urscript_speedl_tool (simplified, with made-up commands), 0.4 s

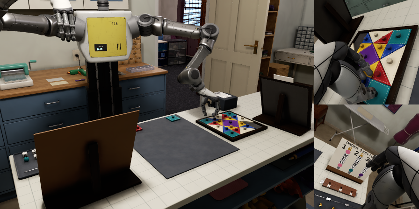R -337 105 1021, 0 100 0, 39 0 -92, 104, tips 9 -10 133, 25 112 135, 7 113 135, -11 113 131. L 286 539 1285, 1 100 0, -99 1 11, 24, tips 15 -30 134, 26 -71 135, 7 -71 135, -11 -43 71. Base. Camera 1423, 0 35 94, 100 0 0

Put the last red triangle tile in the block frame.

right: speedl(in_tool([-0.001, 0.000, 0.000, 0.00, 0.00, 0.00]), a=5)
right: rq_move(0)
right: set_thumb([0.000, 0.000, 0.000])
right: set_index([0.000, 0.000, 0.000])
right: set_middle([0.000, 0.000, 0.000])
right: set_ring([0.000, 0.000, 0.000])
left: speedl(in_tool([0.098, 0.278, 0.001, 0.01, 0.00, 0.93]), a=5)
left: rq_move(195)
left: set_thumb([0.000, 0.000, 0.000])
left: set_index([0.000, 0.000, 0.000])
left: set_middle([0.000, 0.000, 0.000])
left: set_ring([0.000, 0.000, 0.000])
set_base([0.000, 0.000, 0.000])
